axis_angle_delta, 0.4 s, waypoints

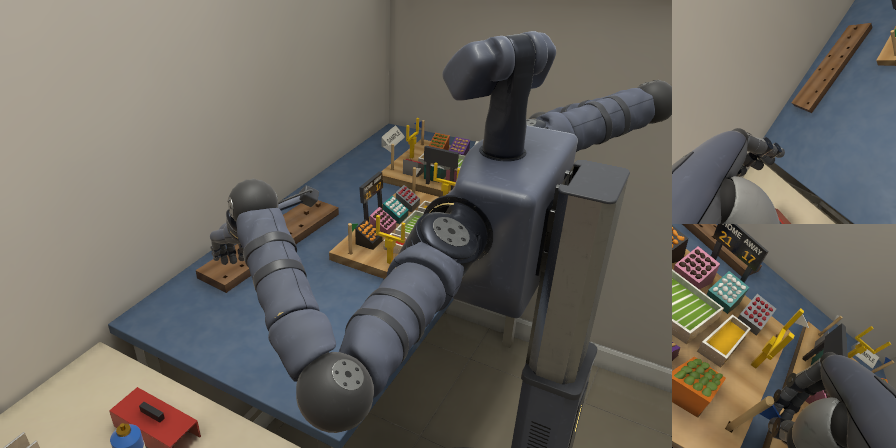R 243 -564 120, 7 1 -100, 100 -2 6, 0, tips 16 41 124, 24 54 125, 8 51 125, -10 43 55, -22 42 51. L 380 329 323, 0 0 -100, -87 50 0, 96, tips 15 9 124, 21 -103 125, 4 -103 125, -12 -104 122, -27 -99 105. Base. Camera -245 1009 976, 46 -71 -53, -85 -52 -3

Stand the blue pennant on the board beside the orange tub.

right position: 0.0 -0.1 -1.1; thumb: 0.2 2.0 -0.8; index: -0.2 -0.8 -0.3; middle: -0.3 -1.2 -0.7; ring: 0.0 0.0 0.0; little: 0.1 -0.1 0.1
left position: 0.0 0.0 0.0; thumb: 0.0 0.0 0.0; index: 0.0 0.0 0.0; middle: 0.0 0.0 0.0; ring: 0.0 0.0 0.0; little: 0.0 -0.3 -0.2
